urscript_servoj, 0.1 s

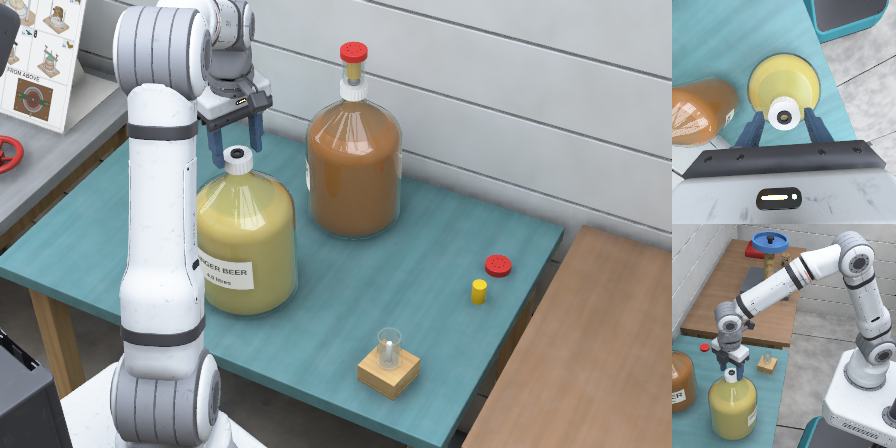R joints -38 21 102 0 57 138, 464 311 291, 0 0 -100, -98 19 0, 58. Torso joints 453. Camera -419 -737 1353, 54 51 -67, 68 -73 -1
servoj([-0.6556, 0.3664, 1.7772, -0.0009, 1.0006, 2.4155])
rq_move(122)
set_torso([0.453])

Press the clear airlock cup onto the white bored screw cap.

servoj([-0.6176, 0.3161, 1.8038, -0.0012, 1.0253, 2.2849])
